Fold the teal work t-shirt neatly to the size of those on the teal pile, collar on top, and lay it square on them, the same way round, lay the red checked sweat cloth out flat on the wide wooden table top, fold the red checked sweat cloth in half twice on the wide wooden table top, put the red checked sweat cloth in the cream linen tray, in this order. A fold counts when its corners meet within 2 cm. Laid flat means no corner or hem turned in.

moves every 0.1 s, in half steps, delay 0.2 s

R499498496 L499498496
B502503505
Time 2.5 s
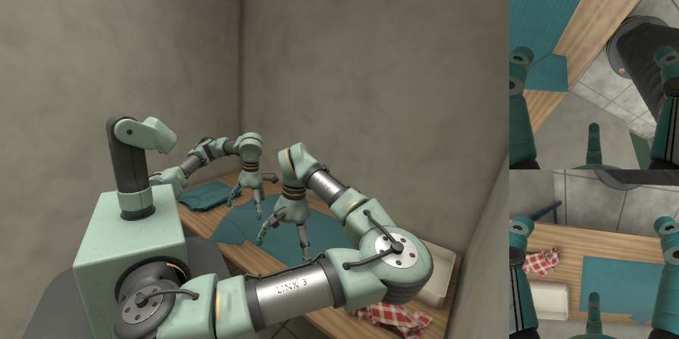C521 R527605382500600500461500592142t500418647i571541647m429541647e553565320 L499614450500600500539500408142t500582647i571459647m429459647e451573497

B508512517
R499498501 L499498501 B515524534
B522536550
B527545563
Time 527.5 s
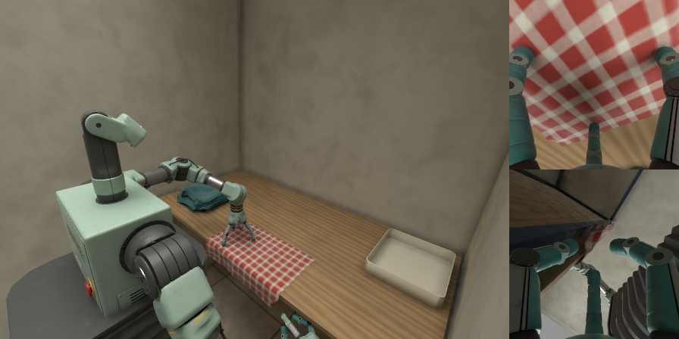C521 R534697394456512589411499455044t500470646i526515646m474515646e506659309 L483679490500600500431500428142t500582647i571459646m429459647e417596500

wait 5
Li499501501m501500500
hold
hold
R495496506501502498500t500499500i501501500
R491498511m499501500e490510512
R484500520e479520519 Lm501501500
R479502526502502501500t500499500m499501500e470528527
R476502532e466534532
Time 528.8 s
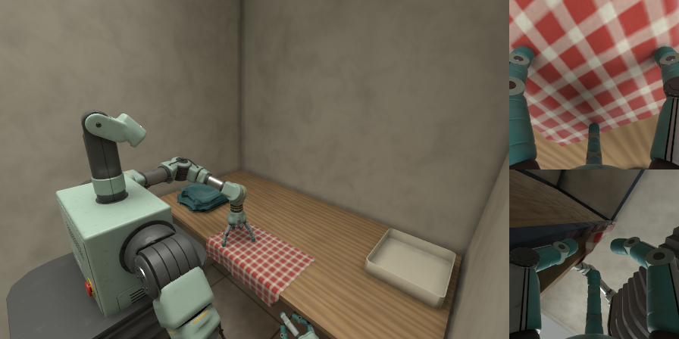C521 R534697396456512589410500456046t500469646i527516646m473515646e505659309 L483679490500600500431500428142t500582647i571459647m429459646e417597500

R475502534503504503500t500499500i501501500m499501500e465534534
R477502535e464532535
R476502532503504500500t500499500e465530536
R480500528i501500500m499500500e469526534
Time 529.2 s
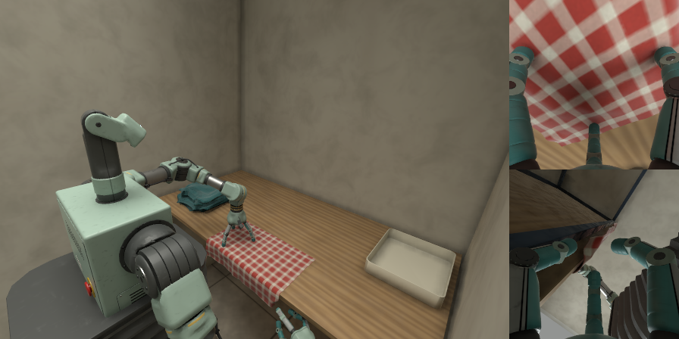C521 R530698401457510590410500457048t500468646i528516647m472516646e500664314 L483679490500600500431500428142t500582647i571459647m429459646e417597500

R484498520e475520528 Lm501500501
R487498516e481514523
R487498513e485512519
R483498515e484512520
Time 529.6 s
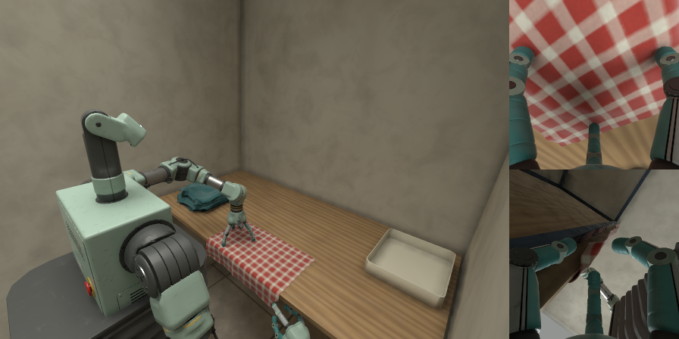C521 R527698405459510591409500459050t500467646i528516647m472516646e494669319 L483679490500600500431500428142t500582647i571459647m429459646e417596500

R481498518502500501500e479514519 Lt500498501
R475498521e477516522 Lm500500501
R474498523e474516523
R474496523e473514524 Li498500500
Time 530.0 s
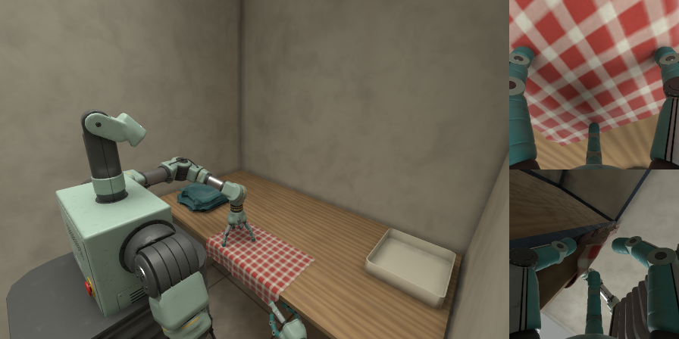C521 R525698408459509591409500459050t500467646i529516647m471516646e491671321 L483679490500600500431500428142t500582647i571459647m429459647e417596500

R475496521e473512524 Lm501501500
R474498523e474512525
R475498521e474512525 Lt500499500
R478498518 Li499500500
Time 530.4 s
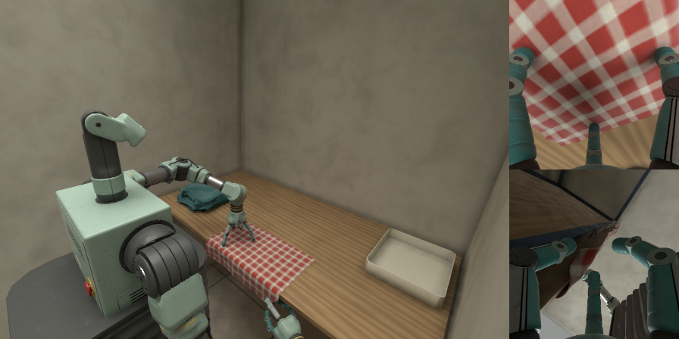C521 R521698412459509591409500459050t500467646i529516647m471516646e486673325 L483679490500600500431500428142t500581647i570459646m429459647e418596500

R484496513
R491496508
Li500501501
R497498500 Lm502501500
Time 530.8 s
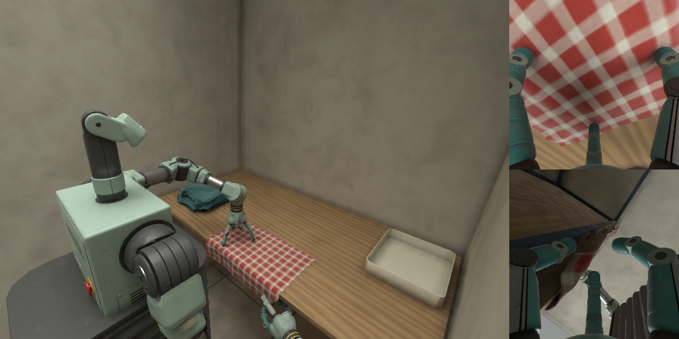C521 R518698415459509591409500459050t500467646i529516647m471516646e482675328 L483679490500600500431500428142t500582647i570459646m428459646e418596500

hold
Lt500498501
hold
hold
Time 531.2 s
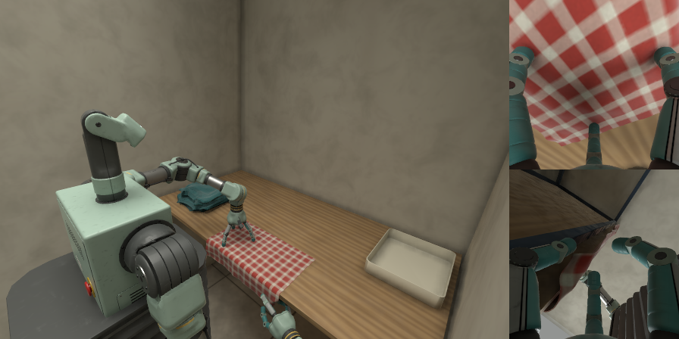C521 R518698415459509591409500459050t500467646i529516647m471516646e482675328 L483679490500600500431500428142t500581647i571459647m430459646e417596500

Li499500500
Lm500500501
R496496502
R492496507
R490496510
R488496511
R491496508t500502499i497499499m502499499
R492498507t500505499i493496498m507496498 Li500500501
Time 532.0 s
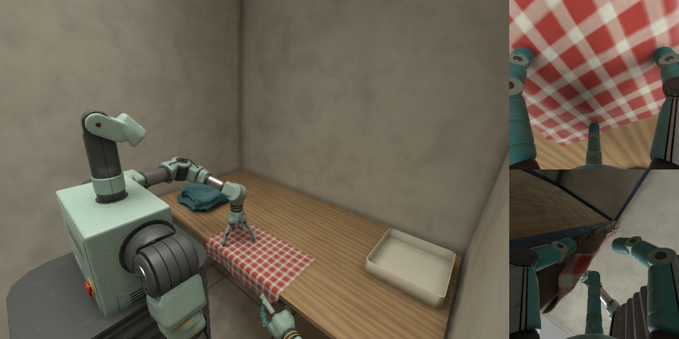C521 R517698416459509591409500459050t500467646i529516647m471516646e482676329 L483679490500600500431500428142t500581647i571459646m429459647e418596500

Rt500501500i498499500m502499500
Rt500504499i494497498m506497498
Rt500498501i503502501m497502501
Rt500499501i502501501m498501501 Li499501500
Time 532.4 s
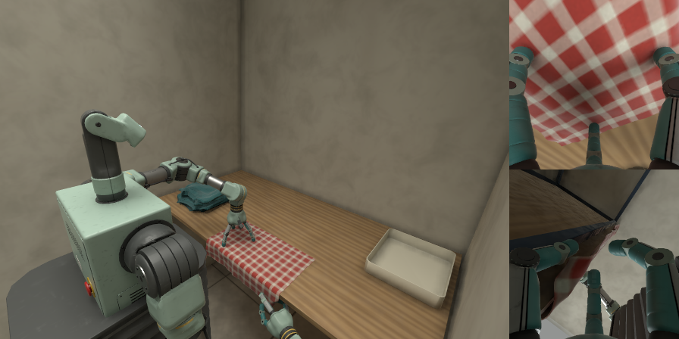C521 R516698417459509591409500459041t500470646i524514645m475514645e481676329 L483679490500600500431500428142t500581647i572459647m429459647e418596500

R498496499
Rt500501500i499499500m501499500
R498496496t500505498i494496498m506496498
R499498494t500501500i499500500m500500501 Lt500499500
R501498493t500503499i496498499m503498499
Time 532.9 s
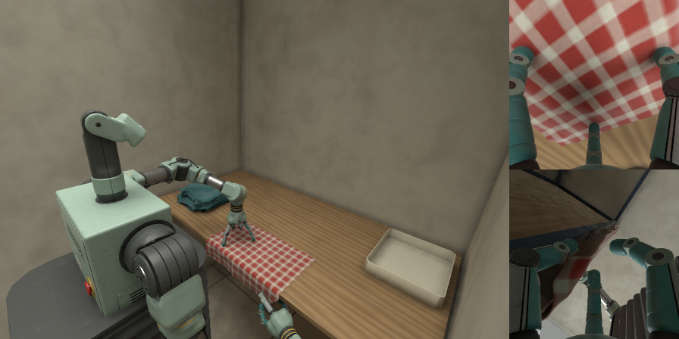C521 R516698417459509591409500459044t500470647i526515646m474515646e481676329 L483679490500600500431500428142t500581647i571459647m429459647e417596500

R501498493t500500501i500500501m500500501
R502498491i499499500m502499500 Lt500499501
R502498491t500504499i495497498m506497498
R503498490t500502500i501500500m500500501 Li498501501m500500499
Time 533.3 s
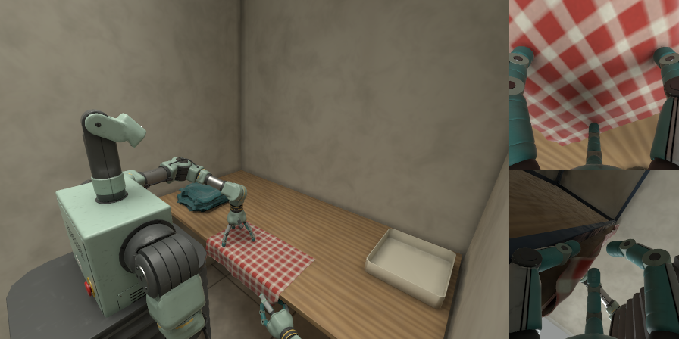C521 R516698416459509591409500459036t500473646i522513646m477513646e481676329 L483679490500600500431500428142t500581647i571459647m429459647e418596500

R503498493t500503499i497498499m503499499 Li498501500
R505498491t500500501i501501502m499500501
R505496491t500503501i499499502m503498501 Lt500499500
R503496490i498499501 Lm500500501
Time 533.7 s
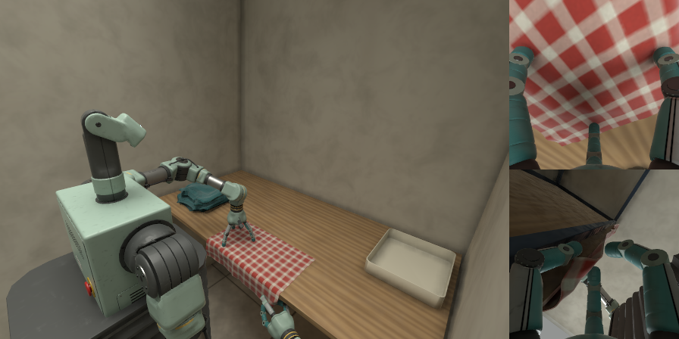C521 R517698415459509591409500459032t500475646i520512645m479512646e481675328 L483679490500600500431500428142t500581647i571459647m429459646e418596500

R503496490t500505500i496498500m504498500 Lt500500499i499500501
R503498490t500502499i497498499m503499499
R505498491t500506498i492495497m508496497
R505498491t500510496i488493494m512493494 Lt500500501
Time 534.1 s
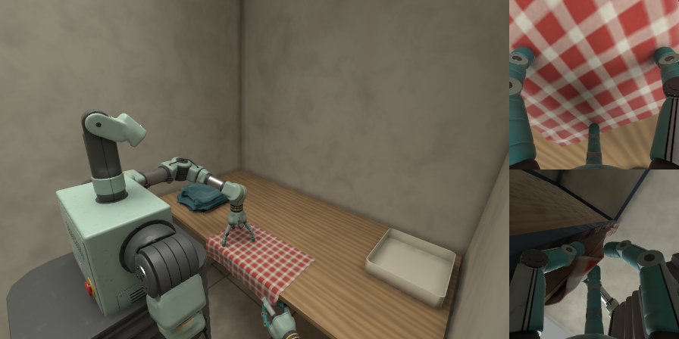C521 R518698413459509591409500459026t500478647i518511646m482510647e482675327 L483679490500600500431500428142t500581647i571459646m428459646e418597500

R505498491t500510496i488493494m512493494
R505498491t500507497
R503498493t500504499i495497498m505497498
R503496493
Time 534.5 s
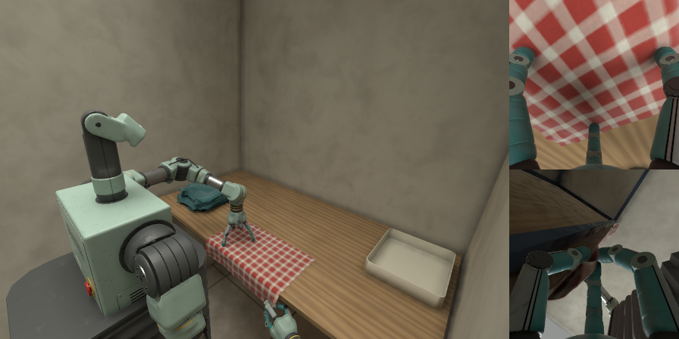C521 R519698412459509591409500459003t500488643i508504642m493504642e483675326 L483679490500600500431500428142t500582647i570459647m429459647e417596500

Rt500504499 Lt500500499i500500501
Rt500505498i495498498m505497498
R498498499 Lm501501500
Rt500505498i495497498m505496497 Li499500500
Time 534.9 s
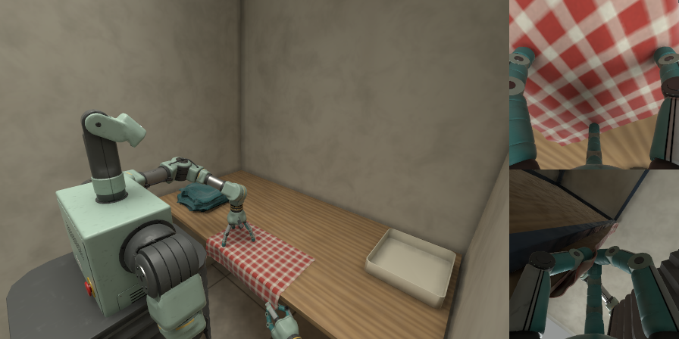C521 R519698410459509591409500459000t500489644i506503641m494504642e483674325 L483679490500600500431500428142t500582647i571459647m429459647e417596500

Rm506496497
Rt500505498
Lt500500501i499500500
Rt500505498i496498498m505497497
Rt500504499i497498499m504498498 Li499500500
Rt500503499i498499499m502498499
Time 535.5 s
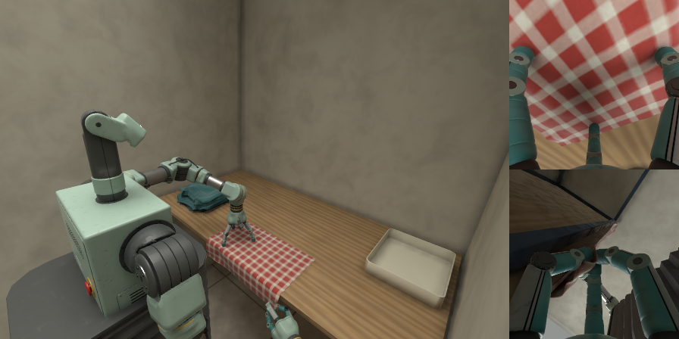C521 R519698410459509591409500459000t500489644i506503642m494504643e483674325 L483679490500600500431500428142t500582646i571459647m429459646e417597500

Rt500502500i499499500m501499500
Rt500501500i500500501m500499501 Lm502500501
Rt500500501i502501501m499500501 Li498500500
Ri501501501m499500501
Ri501501501
